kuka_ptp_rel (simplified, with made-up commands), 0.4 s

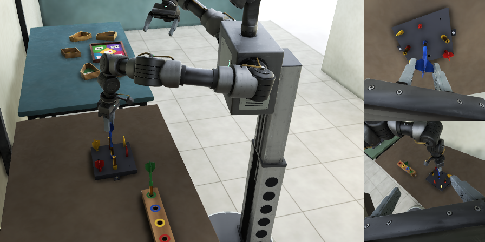R joints 114 52 -57 138 -66 17 -41, 404 -132 534, 38 69 -61, 87 -49 -1, 110. L joints 100 3 -111 68 -71 14 137, 621 69 194, 7 -3 -100, 33 94 0, 36. Torso joints 920. Base. Camera 452 1421 1077, -9 -84 -54, -100 9 2

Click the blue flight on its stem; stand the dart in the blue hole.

R: PTP_REL {A1 -0.23, A2 -0.02, A3 -0.14, A4 -0.35, A5 -0.02, A6 -0.08, A7 -0.46}
L: PTP_REL {A1 -1.48, A2 -0.30, A3 -0.52, A4 -1.47, A5 0.82, A6 -0.41, A7 -0.94}
L: GRIP(0.5)
